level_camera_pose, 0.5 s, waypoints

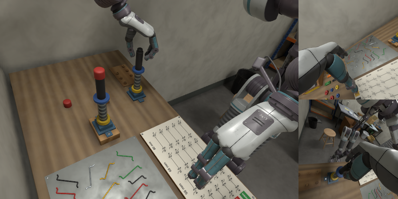R 7 415 695, 0 100 0, 100 0 -3, 38, tips 21 29 154, 34 87 155, 9 87 154. L 203 389 221, 0 100 0, 84 0 55, 119, tips 21 13 152, 30 -130 154, 6 -130 154. Base. Camera 644, 8 69 72, 99 -11 0
R502604424500600500600500497038t500500500i500500500m500500500 L551597305500600500584500555119t500500500i500500500m500500500 B500500500

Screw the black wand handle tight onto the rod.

R502604424500600500600500497020t500510500i500491500m500491500
